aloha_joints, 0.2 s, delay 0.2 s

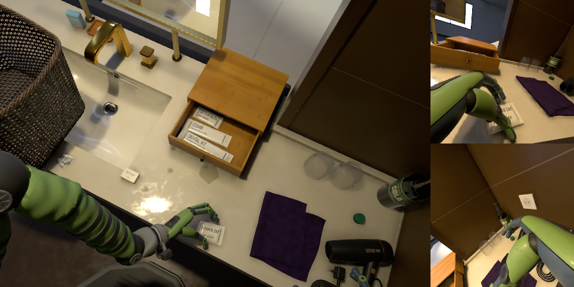R joints 1 -17 -27 142 -40 -16 75, 497 -399 262, 66 52 -53, 61 -79 -2, 118, tips 15 -28 141, 23 110 144, 6 110 144. L joints -17 51 11 134 5 -55 26, 502 -125 16, 13 -72 -68, -99 -10 -8, 67, tips 16 -1 145, 23 -83 144, 6 -82 144. Torso joints 422. Camera 415 -125 962, 35 11 -93, 43 -90 6
[-0.291, 0.883, 0.187, 2.341, 0.093, -0.957, 0.452, 0.57, 0.016, -0.001, 0.145, 0.023, -0.083, 0.144, 0.006, -0.082, 0.144, 0.025, -0.291, -0.471, 2.484, -0.703, -0.278, 1.308, 1.00, 0.015, -0.028, 0.141, 0.023, 0.110, 0.144, 0.006, 0.110, 0.144, 0.422]

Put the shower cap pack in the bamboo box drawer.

[-0.291, 0.884, 0.187, 2.340, 0.093, -0.957, 0.453, 0.35, 0.015, -0.014, 0.146, 0.023, -0.069, 0.144, 0.006, -0.070, 0.144, 0.025, -0.291, -0.471, 2.484, -0.703, -0.278, 1.308, 1.00, 0.015, -0.028, 0.141, 0.023, 0.110, 0.144, 0.006, 0.110, 0.144, 0.422]
